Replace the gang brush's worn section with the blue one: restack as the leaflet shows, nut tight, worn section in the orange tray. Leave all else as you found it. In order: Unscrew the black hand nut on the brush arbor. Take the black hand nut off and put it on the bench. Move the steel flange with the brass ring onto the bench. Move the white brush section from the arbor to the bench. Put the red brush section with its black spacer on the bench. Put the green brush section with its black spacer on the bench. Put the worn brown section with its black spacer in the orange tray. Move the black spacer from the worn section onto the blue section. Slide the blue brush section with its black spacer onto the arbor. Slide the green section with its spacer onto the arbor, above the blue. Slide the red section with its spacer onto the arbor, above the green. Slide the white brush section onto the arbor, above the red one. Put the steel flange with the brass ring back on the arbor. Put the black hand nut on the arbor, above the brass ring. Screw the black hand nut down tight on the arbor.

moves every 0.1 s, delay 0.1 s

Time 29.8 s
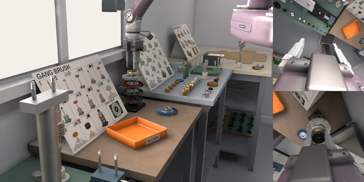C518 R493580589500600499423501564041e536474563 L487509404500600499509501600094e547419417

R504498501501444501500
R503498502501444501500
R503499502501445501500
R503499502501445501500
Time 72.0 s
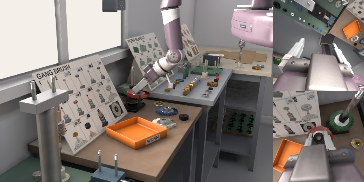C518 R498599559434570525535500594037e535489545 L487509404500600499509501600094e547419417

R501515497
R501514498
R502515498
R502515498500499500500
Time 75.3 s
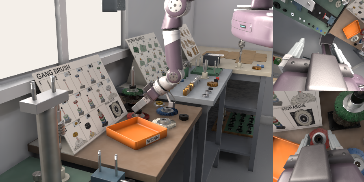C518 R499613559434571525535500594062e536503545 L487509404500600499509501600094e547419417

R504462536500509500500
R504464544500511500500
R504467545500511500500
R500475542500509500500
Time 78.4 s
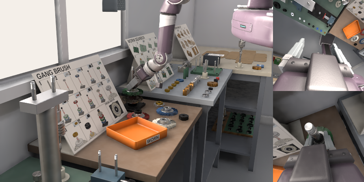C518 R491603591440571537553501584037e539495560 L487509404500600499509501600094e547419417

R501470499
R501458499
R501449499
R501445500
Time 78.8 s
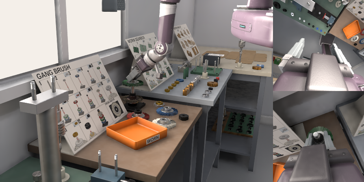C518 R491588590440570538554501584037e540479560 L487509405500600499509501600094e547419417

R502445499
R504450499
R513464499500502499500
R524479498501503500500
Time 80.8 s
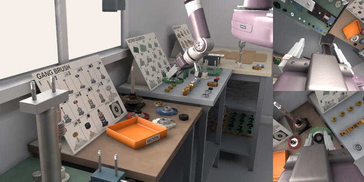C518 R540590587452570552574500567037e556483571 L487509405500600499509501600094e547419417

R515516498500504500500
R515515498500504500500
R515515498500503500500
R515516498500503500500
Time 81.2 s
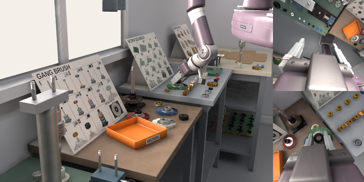C518 R546597587455570554577501564037e559491572 L487509404500600499509501600094e547419417

R515516498500504500500
R515516498500504500500
R515515498500504500500
R515515498500504500500
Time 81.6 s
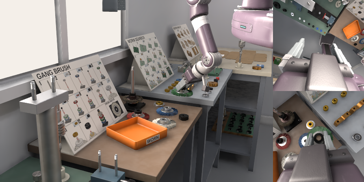C518 R552604587457570557580501559037e562499573 L487509404500600499509501600094e547419417

R514515499500503499500
R512516499500503499500
R510515499500503500500
R508515498
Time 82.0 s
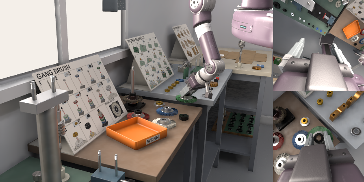C518 R557612587461571559583500556037e566507573 L487509405500600499509501600094e547419417

R506515499500501500500
R504515499500501500500
R503515499500501500500
R502514499
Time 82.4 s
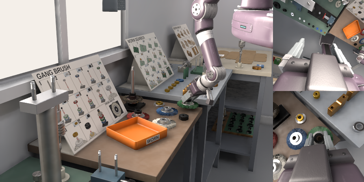C518 R558619586461570559584500554037e568514572 L487509405500600499509501600094e547419417

R501512499
R501509499
R501504499
hold
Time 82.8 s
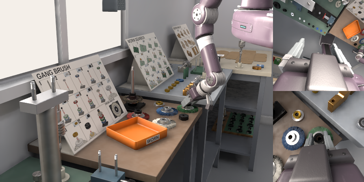C518 R558623587461570560584500554037e569517571 L487509404500600499509501600094e547419417

hold
hold
hold
R501501499499500500525
hold
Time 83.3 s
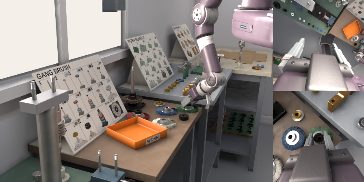C518 R558623586461571559584500554058e569517571 L487509404500600499509501600094e547419417

R501500500500500500500
hold
hold
hold
R501492500
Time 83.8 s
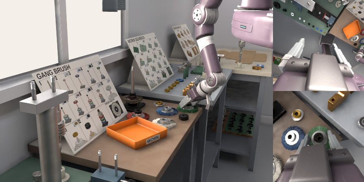C518 R558623586461571559584500554062e569517571 L487509404500600499509501600094e547419417

R500485500
R495475500500499500500
R489469499500496500500
R475473499501492500500
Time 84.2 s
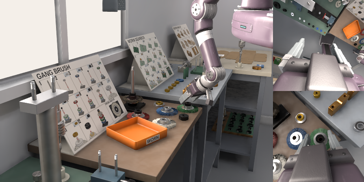C518 R556614586460571558583500556062e566508572 L487509405500600499509501600094e547419417

R462482499501489500500
R450487499500487501500
R445488498500486501500
R443487498500486500500
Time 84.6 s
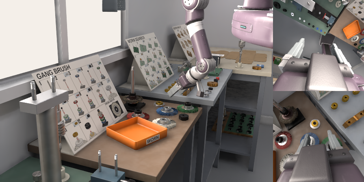C518 R537608586451570551572500570062e554500567 L487509404500600499509501600094e547419417

R443486498500487500500
R444487498499489500500
R444488499499490501500
R447492500500491501500
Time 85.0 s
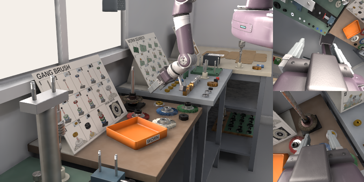C518 R513603585443570542560500580062e544493562 L487509404500600499509501600094e547419417

R453498503500493500500
R460509509
R467518514500498500500
R478521513
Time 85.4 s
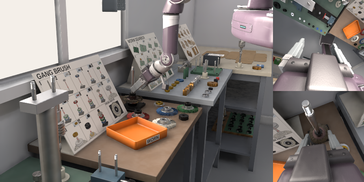C518 R494607588440570539554500584062e540498559 L487509404500600499509501600094e547419417

R490517508
R498511504
R501506501
R501503500
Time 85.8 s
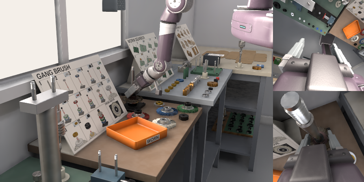C518 R491612590440570538554500584062e541504559 L487509404500600499509501600094e547419417

hold
R501499500
hold
R501499500500500500460
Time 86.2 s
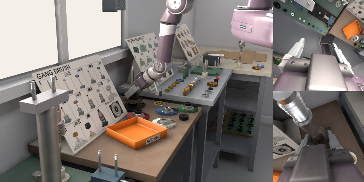C518 R491613590440570538554500584062e541505559 L487509404500600499509501600094e547419417

R501499500500500500460
R501499500500500500460
R501499499500500500490
R501499499500500500490
R501499499500500500490
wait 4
R501493500
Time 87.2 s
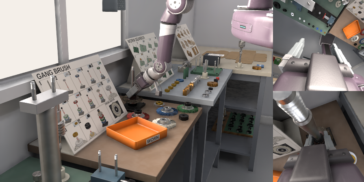C518 R491613590440571538554500584037e541505559 L487509404500600499509501600094e547419417

R501484500
R501470500
R501459499
R501449499
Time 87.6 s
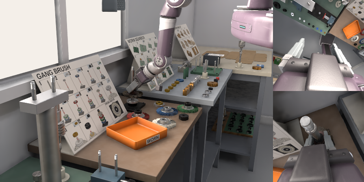C518 R491602590440571538554500584037e540494560 L487509405500600499509501600094e547419417

R501445500
R501443500
R501443499
R501449498
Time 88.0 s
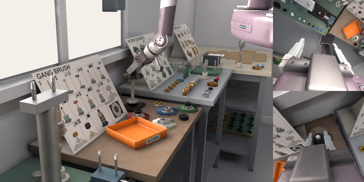C518 R491579590440571538554500584037e541471559 L487509404500600499509501600094e547419417

R501455495500499501500
R501470484500497501500
R501485470500494500500
R501499457500491500500
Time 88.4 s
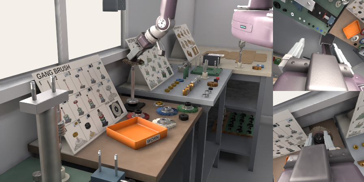C518 R492566584439571536550500587037e543459554 L487509404500600499509501600094e547419417

R501507449500489500500
R503514445500488500500
R503518446500488500500
R503524448499488501500
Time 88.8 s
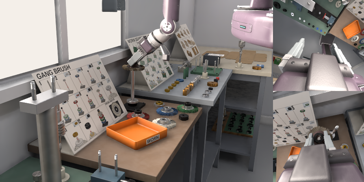C518 R493572562434571526536499593037e539462544 L487509404500600499509501600094e547419417

R503529450499488501500
R503532452500488500500
R503533453500488500500
R503534454500487500500
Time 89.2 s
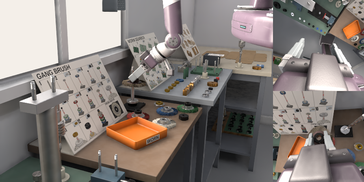C518 R494585542431571514520500598037e534475534 L487509404500600499509501600094e547419417

R504534453500487500500
R504535453499487500500
R504534454499487500500
R504532457500488500500
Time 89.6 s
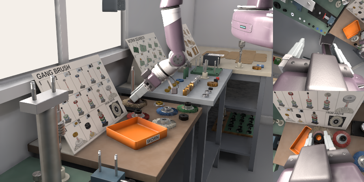C518 R495600523429571501502500600037e533490522 L487509404500600499509501600094e547419417

R504530462500489500500
R503530471499491500500
R503531480499494500500
R502528489
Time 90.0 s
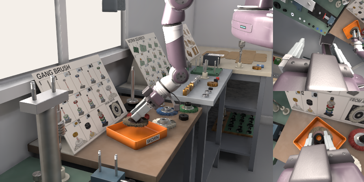C518 R496614510430571492489500599037e535504514 L487509404500600500509501600094e547419417

R502522496500499500500
R501516499500499500500
R502511500
hold
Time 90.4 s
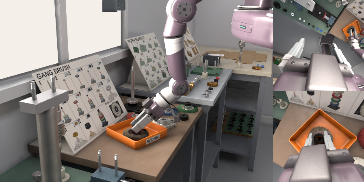C518 R496621509430571491488500599037e536512514 L487509404500600500509501600094e547419417

R501500501
hold
R501500500
hold
R501499500
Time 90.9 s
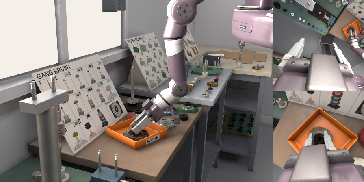C518 R496622509430571492488500599036e536512513 L487509404500600500509501600094e547419417

R501499500500500500526
hold
hold
hold
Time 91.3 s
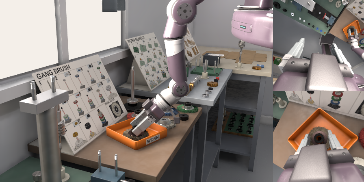C518 R496622509430571492488500599062e536512513 L487509404500600500509501600094e547419417

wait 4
R501499501
R501499502
hold
hold
hold
R501496500
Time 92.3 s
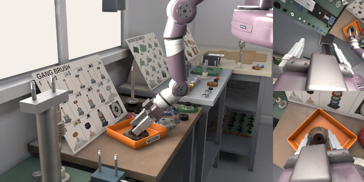C518 R496622509430571492488500599062e536512514 L487509404500600500509501600094e547419417

R501493500
R501492500
R501493500
R500495501
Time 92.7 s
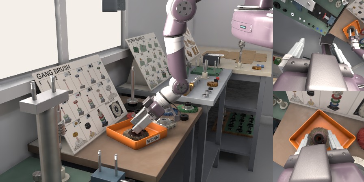C518 R497619509430571492488500599062e536509513 L487509404500600500509501600094e547419417

R501498501
hold
R501499500499500500460
R501499500499500500460
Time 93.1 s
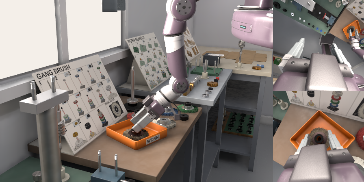C518 R496619509430571492488500599045e536509514 L487509404500600500509501600094e547419417

R501499500500500500460
R501500501500500500490
R501500501500500500490
R501500501500500500490
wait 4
R501493500
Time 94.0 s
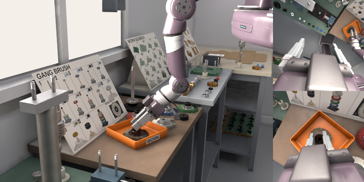C518 R496618509430571491488500599030e536509514 L487509404500600500509500600094e547419417

R501487501
R503480506500501501500
R507479513500503501500
R511484519500505500500
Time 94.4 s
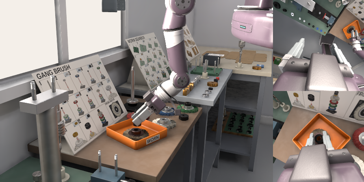C518 R498612512430571493490500599030e535502515 L487509404500600500509500600094e547419417

R513492525500507500500
R518498535500511501500e500501522
R523500545500514501500e503504529
R527501550501515500500e505505533
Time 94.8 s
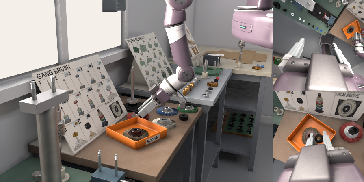C518 R505610526429571503504501600030e535501525 L487509404500600500509500600094e547419417

R528500551501517500500
R529500552500518500500
R529500552500519500500
R529500552501519500500
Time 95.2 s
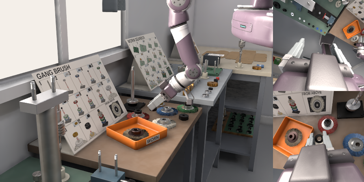C518 R516610547432571520529501596030e539503541 L487509404500600500509500600094e547419417

R529500551501520500500
R528500547501519500500
R526500543500517500500
R520501534500513500500
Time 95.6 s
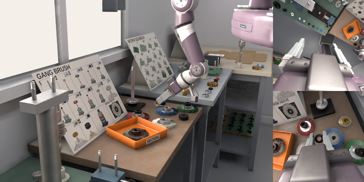C518 R527611567440571537552501585030e547503556 L487509404500600500509500600094e547419417

R514501525501510500500
R510503517501507500500
R508505512500505500500
R505504506
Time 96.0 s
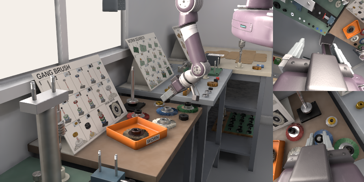C518 R532612575444571543561500579030e551505561 L487509404500600499509501600094e547419417

hold
hold
hold
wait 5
R501503500
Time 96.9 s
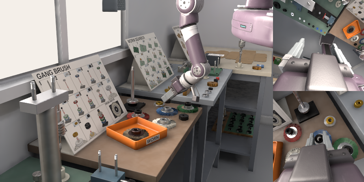C518 R532613576444571544562500579030e551505561 L487509404500600499509501600094e547419417

R501508500
R501511500
R501512500
R501510500
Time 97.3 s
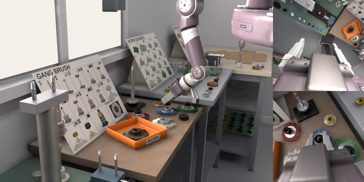C518 R532617576444571544562500579030e552510561 L487509404500600499509501600094e547419417

R502507500
R502504500
R501501500500500500532
hold
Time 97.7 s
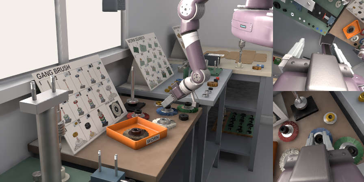C518 R532619576444571544562500579031e553512561 L487509404500600499509501600094e547419417

hold
hold
hold
hold
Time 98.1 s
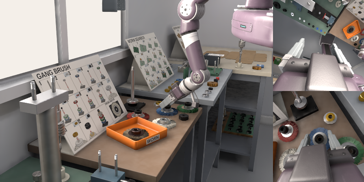C518 R532620576444571544562500579062e553512561 L487509404500600499509501600094e547419417

R501502499
R500505500
R500506500
R501506500
hold
